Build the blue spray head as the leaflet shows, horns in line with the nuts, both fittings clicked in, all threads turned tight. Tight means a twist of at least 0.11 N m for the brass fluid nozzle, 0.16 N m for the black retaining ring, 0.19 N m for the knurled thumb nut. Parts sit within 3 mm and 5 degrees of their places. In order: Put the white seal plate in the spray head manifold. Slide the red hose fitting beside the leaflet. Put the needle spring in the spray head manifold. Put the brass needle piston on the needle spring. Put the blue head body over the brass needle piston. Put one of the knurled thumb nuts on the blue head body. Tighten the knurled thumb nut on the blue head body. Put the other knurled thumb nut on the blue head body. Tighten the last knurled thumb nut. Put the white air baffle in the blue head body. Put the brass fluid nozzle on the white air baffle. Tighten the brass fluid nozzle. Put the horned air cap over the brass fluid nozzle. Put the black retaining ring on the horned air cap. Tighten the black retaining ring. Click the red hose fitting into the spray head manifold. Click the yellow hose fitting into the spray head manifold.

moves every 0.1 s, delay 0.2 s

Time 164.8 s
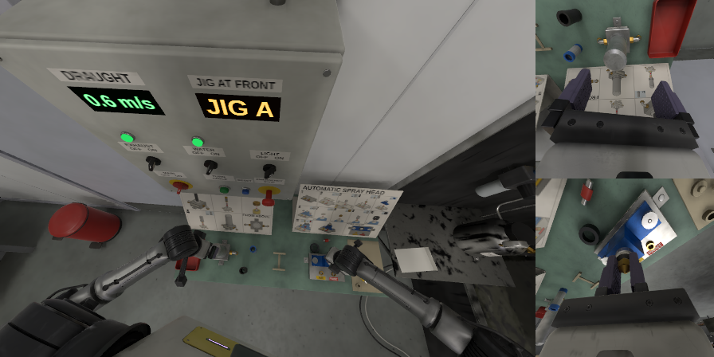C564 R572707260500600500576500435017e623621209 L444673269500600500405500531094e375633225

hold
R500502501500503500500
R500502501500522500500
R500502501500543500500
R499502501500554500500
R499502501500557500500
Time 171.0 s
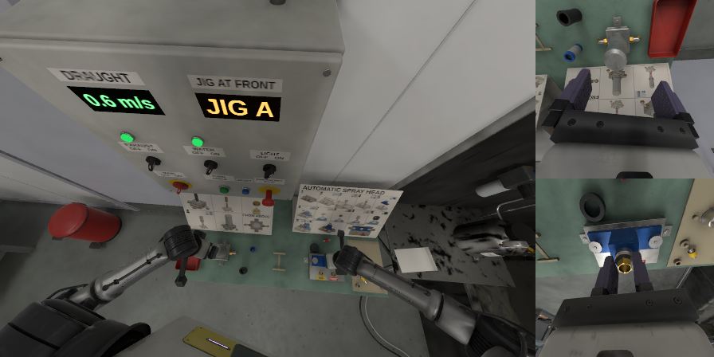C564 R572707260500600500600500505025e625616216 L444673270500600500405500531094e375633225

R500500500500500500483
hold
hold
hold
hold
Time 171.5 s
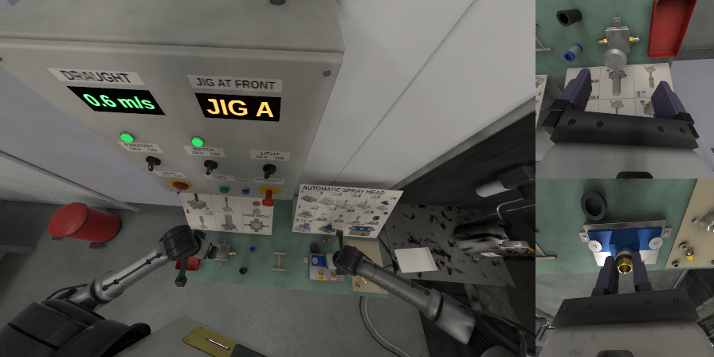C564 R572707260500600500600500506019e625616217 L444673269500600500405500531094e375633225

hold
R500500500500512500500
R500500500500533500500
R500500500500549500500
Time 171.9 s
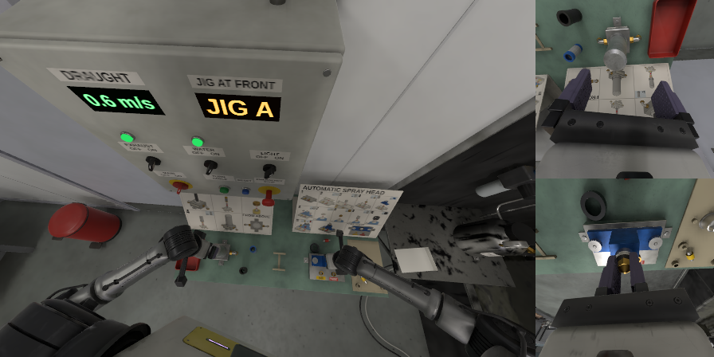C564 R572707260500600500600500505017e625616217 L444673270500600500405500531094e375633225

R500500500500554500500
R499500500500554500500
R499500500500554500500
R499500500500554500500
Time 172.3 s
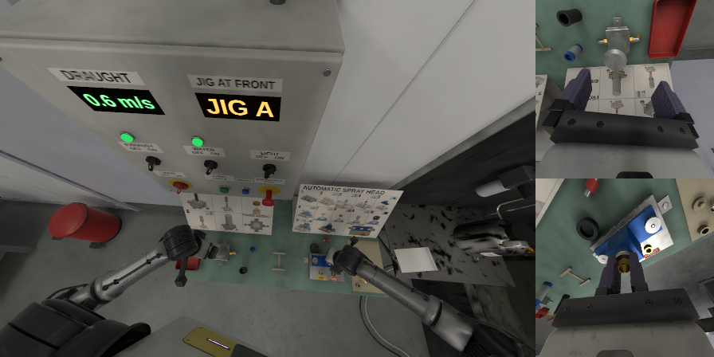C564 R572707260500600500580500440017e623620211 L444673269500600500405500531094e375633225

R499500500500555500500
R499500501500555500500
R499500501500554500500
R499500501500554500500
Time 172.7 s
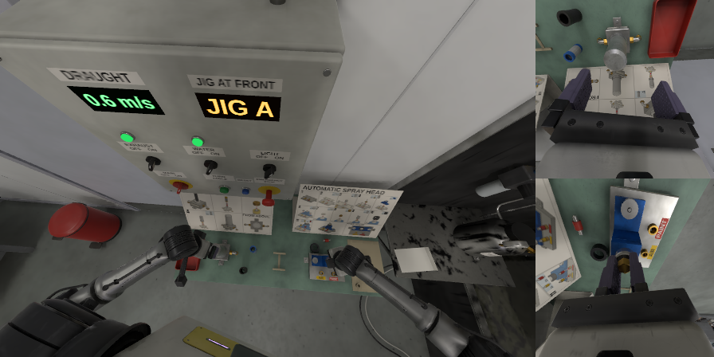C564 R573707260500600500514500401017e621625205 L444673269500600500405500531094e375633225

R499500501500554500500
R499500501500555500500
R499500501500554500500e489511488
R499500501500554500500
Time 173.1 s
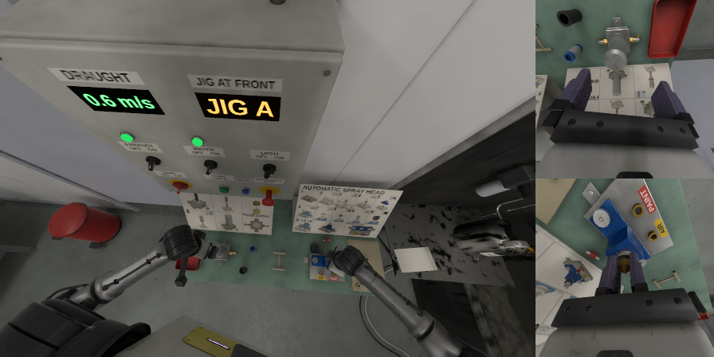C564 R572707260500600500439500420017e617630199 L444673269500600500405500531094e375633225

R499500502500554500500
R499500502500555500500
R499500502500555500500
R500500502500554500500
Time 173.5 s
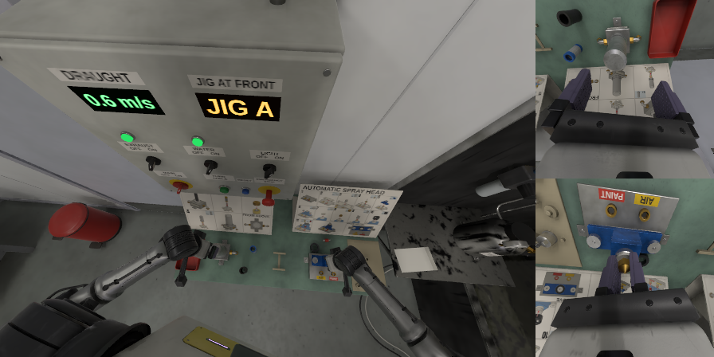C564 R572708259500600500401500487017e611635193 L444673269500600500405500531094e375633225

R500500502500554500500
R500500502500555500500
R500500502500555500500
R500500502500554500500
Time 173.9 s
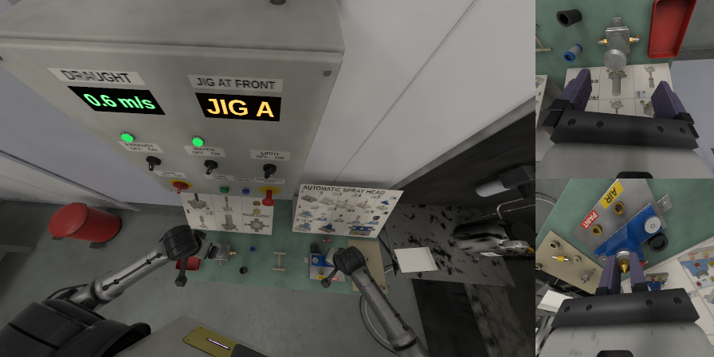C564 R572708259500600500421500562017e603641186 L444673269500600500405500531094e375633225

R500500502500554500500e469515490
R500500502500554500500
R500500502500555500500
R501500501500543500500
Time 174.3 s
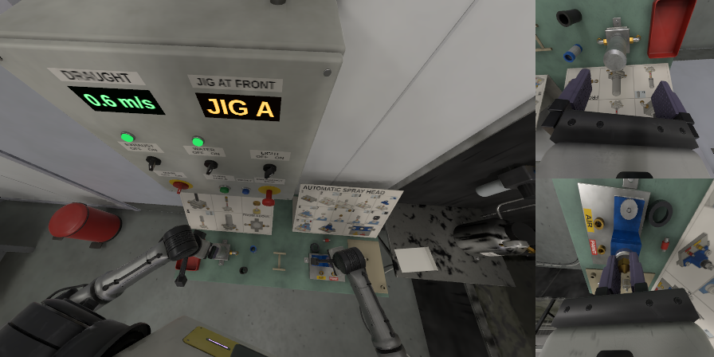C564 R572708260500600500488500599017e590648181 L444673269500600500405500531094e375633225

R501500501500521500500
R501500501500505500510
R501500501500500500508
R501500501500500500500
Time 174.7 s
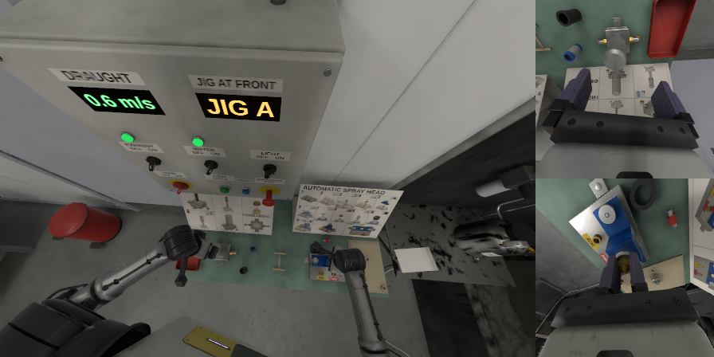C564 R572708260500600500536500593017e578653179 L444673269500600500405500531094e375633225

hold
R499500500
hold
R499500500500488500500
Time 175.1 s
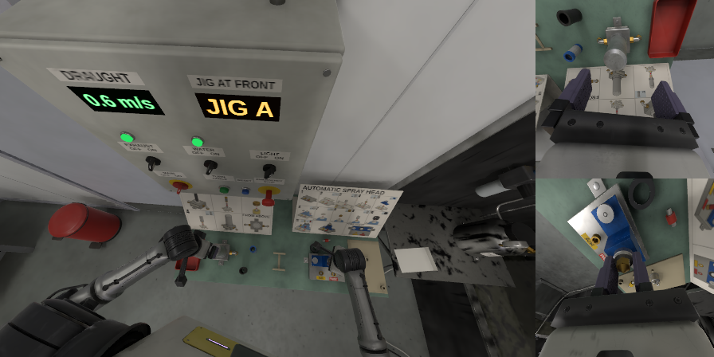C564 R573708260500600500537500593025e577653179 L444673270500600500405500531094e375633225

R500500500500466500500e528490504
R501499501500450500500
R502499500500445500500
R500500500500445501500
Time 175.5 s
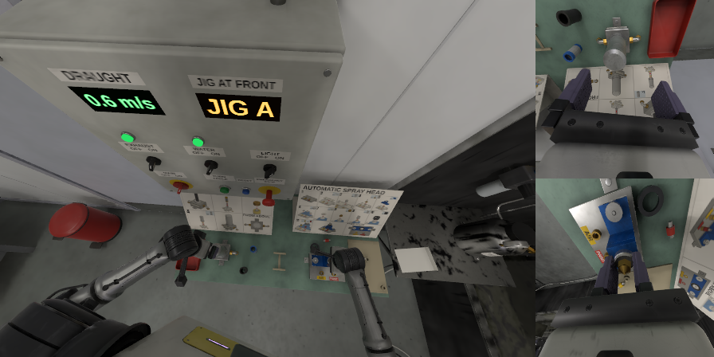C564 R572708260500600500506500600025e582651179 L444673270500600500405500531094e375633225

R499500500500445501500
R500500500500445500500
R501500500501444500500e530482515
R500500500500444501500
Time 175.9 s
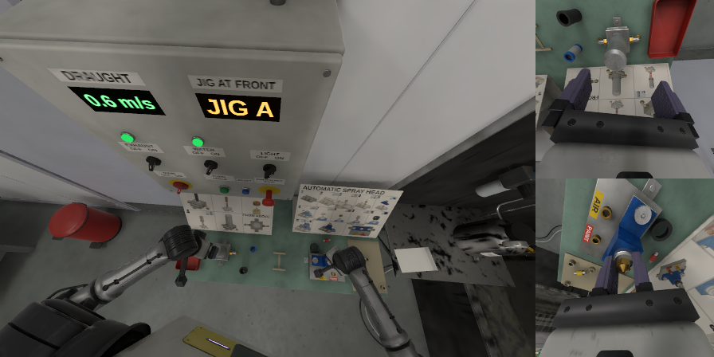C564 R568710253500600500433500574025e592647177 L440676263500600500405500532094e371636220

R500500500500445501500
R500500500500445500500
R500500499500445500500
R500500500500445500500
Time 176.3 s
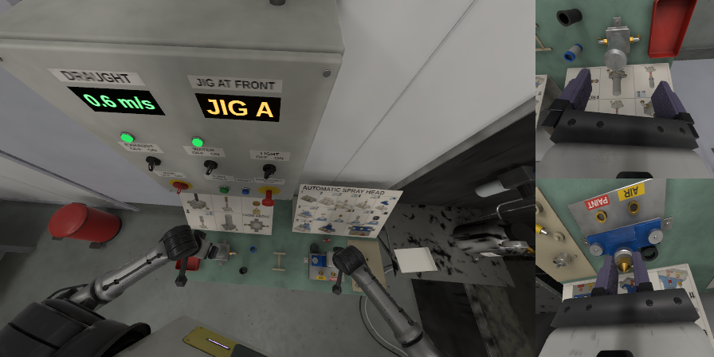C564 R568710253500600500400500503025e603640183 L440676263500600500405500532094e371636220

R500500500500445500500
R500500500500445500500
R500499500500444500500
R500499500500444501500
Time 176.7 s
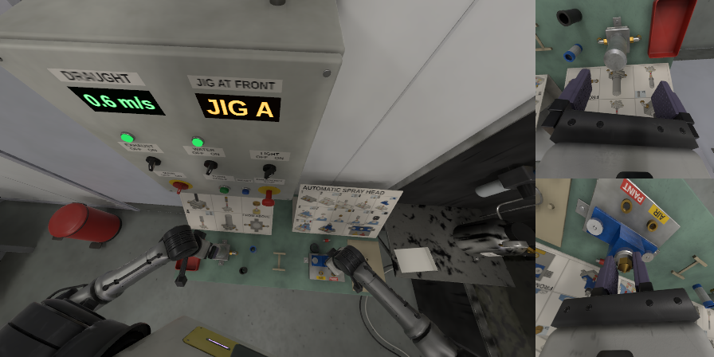C564 R568710253500600500428500430025e610634189 L440676263500600500405500532094e371636220

R500500500500445501500
R500500500500445500500
R500500500500445500500
R500500501500445500500
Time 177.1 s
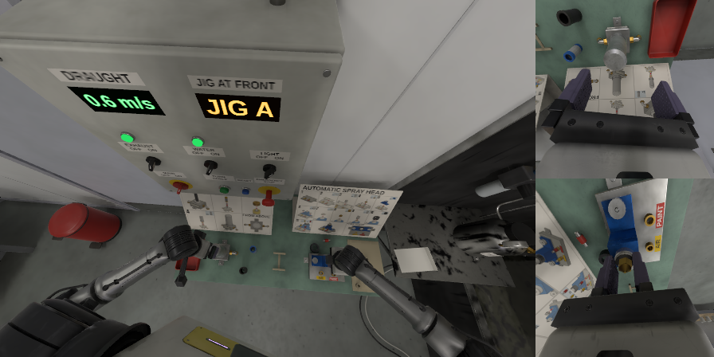C564 R568710253499600500501500400025e615629195 L440676263500600500405500532094e371636220

R500500500500445500500
R500499500500444500500
R500500500500444500500
R501500500500445500500
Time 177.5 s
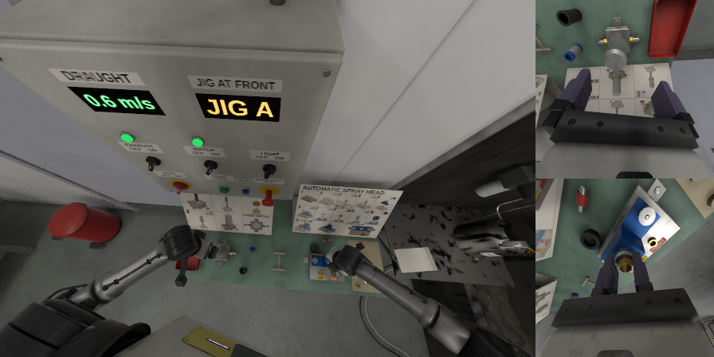C564 R568710253500600500573500431025e618624202 L440676263500600500405500532094e371636220

R500500500500445501500
R500499500500457501500
R500500500500478500500
hold
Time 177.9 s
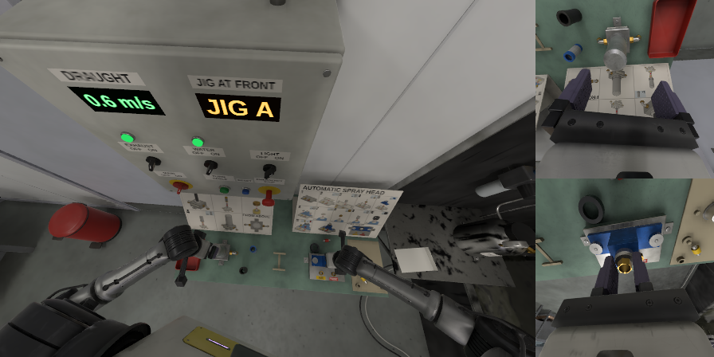C564 R568710253500600500600500504025e620619208 L440676263500600500405500532094e371636220

hold
hold
R500500501500500500483
hold
hold
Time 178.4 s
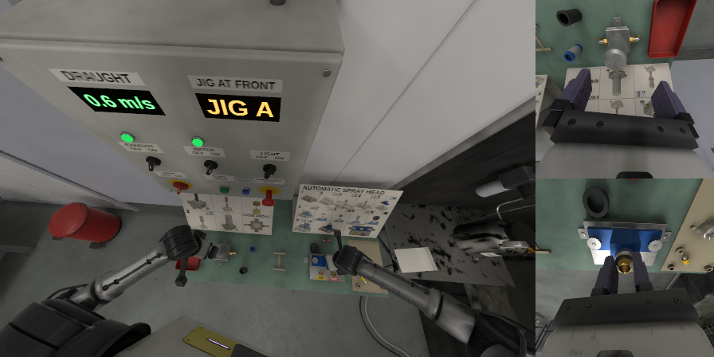C564 R568710253500600500599500514025e620618210 L440675263500600500405500532094e371636220

hold
hold
hold
R500500500500512500500
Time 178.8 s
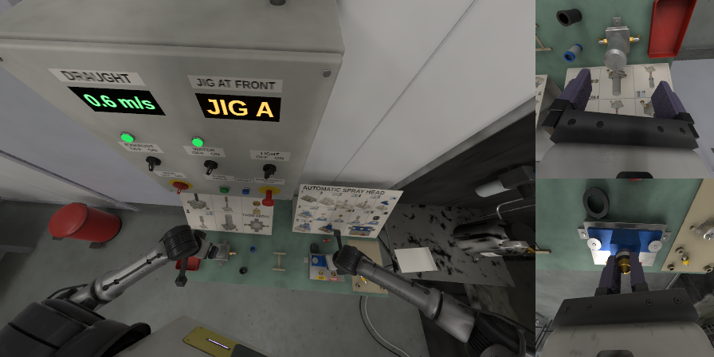C564 R568710253500600500599500515017e620618210 L440676263500600500405500532094e371636220

R500500500500534500500
R500500500500550500500
R500500500500555500500
R500500500500555500500
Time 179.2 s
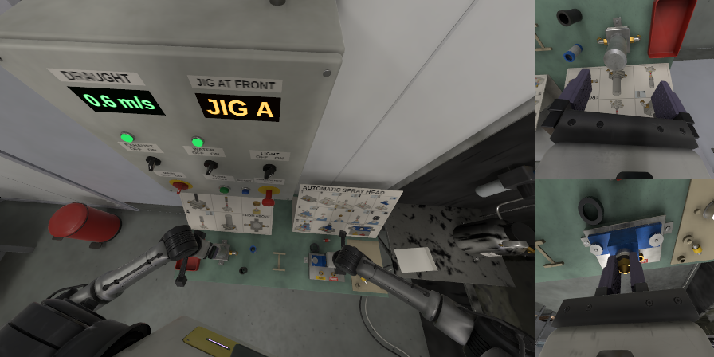C564 R572708260500600500599500484017e624617215 L444673269500600500405500531094e375633225

R499500500500555500500e496509487
R499500500500555500500
R499500500500555500500
R499500500500556500500
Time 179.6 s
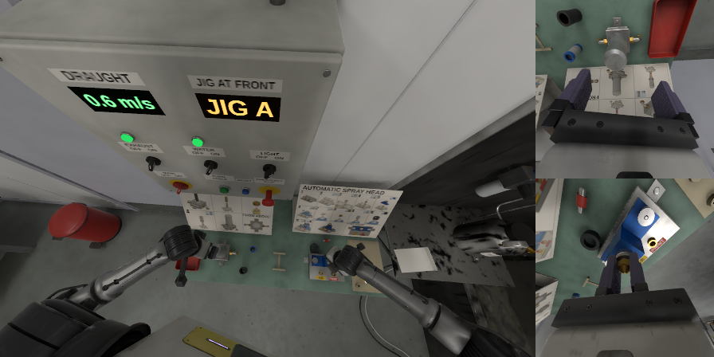C564 R569710253500600500557500418017e618624202 L440675263500600500405500532094e371636220

R499500501500556500500
R499500501500555500500
R499500501500555500500
R499500501500555500500
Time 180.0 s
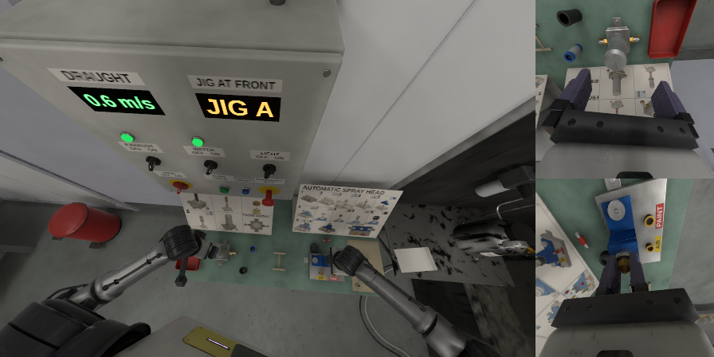C564 R569710253500600500480500402017e615629195 L440676263500600500405500532094e371636220

R499500502500555501500
R499500502500555501500
R499500502500556500500
R499500502500556500500
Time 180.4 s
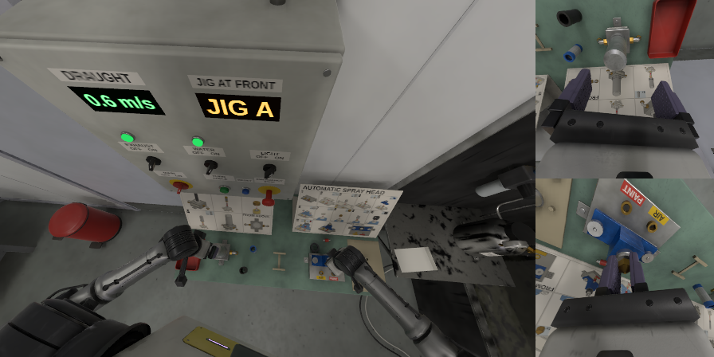C564 R573708259500600500416500446017e615632196 L444673269500600500405500531094e375633225

R499500502500556500500
R500500503500555500500e482514488
R500500503500555500500
R500500503500555500500
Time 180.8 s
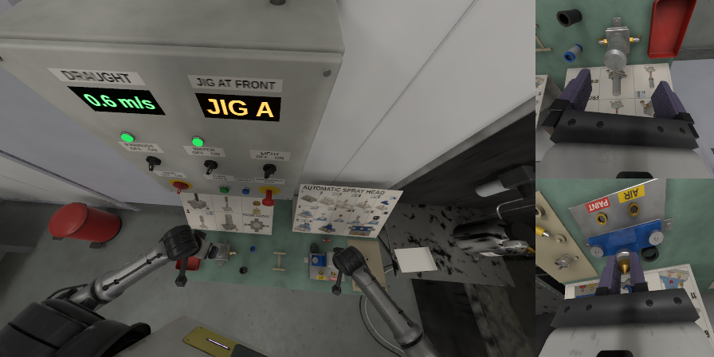C564 R572708259500600500403500524017e607638190 L444673269500600500405500531094e375633225

R500500502500555500500
R501500502500555500500
R501500502500556500500
R501499502500556500500
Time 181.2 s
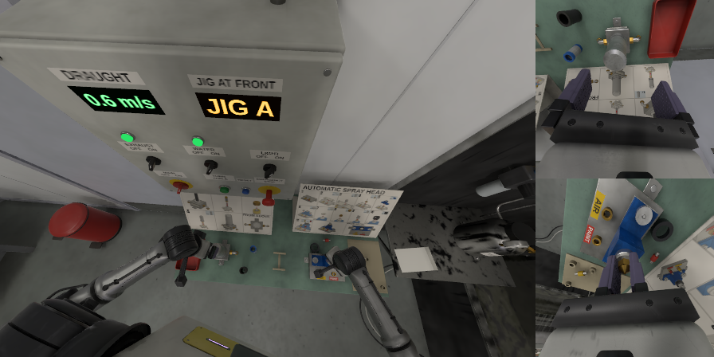C564 R572708259500600500449500586017e598644184 L444673269500600500405500531094e375633226

R501499502500555500500e463514493
R501499501500543500500
R501499501500522500500
R501499501500506500510
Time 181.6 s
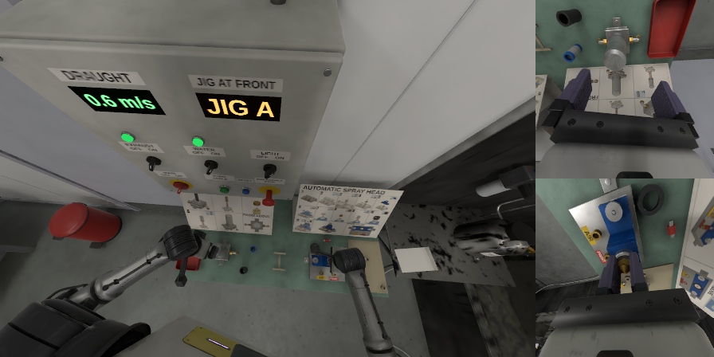C564 R572708260500600500526500597017e583651179 L443673269500600500405500531094e375633225

R501499501500500500508
hold
hold
hold
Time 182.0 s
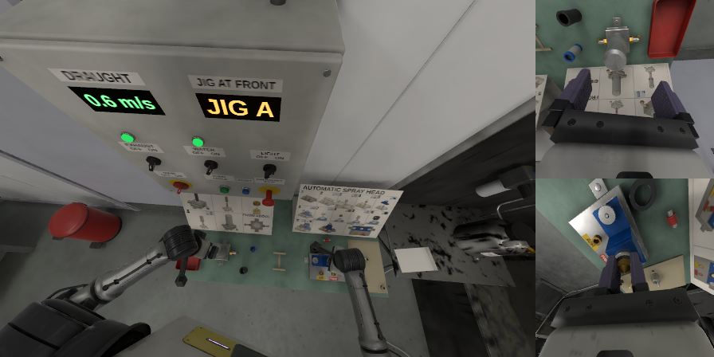C564 R572708260500600500536500593023e578652179 L444673269500600500405500531094e375633225

R499501500500500500500
R500501500500488500500
R500500500500467500500
R501499500500451500500
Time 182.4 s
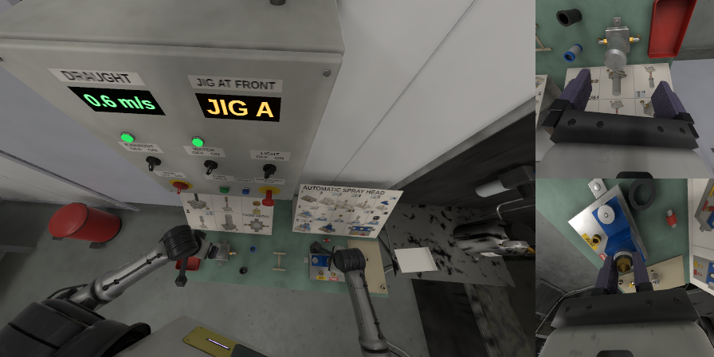C564 R572708260500600500535500594025e578652179 L444673269500600500405500531094e375633225

R501500500500445500500e540484510
R500500500500444500500
R500500499500445500500
R499500499500445501500
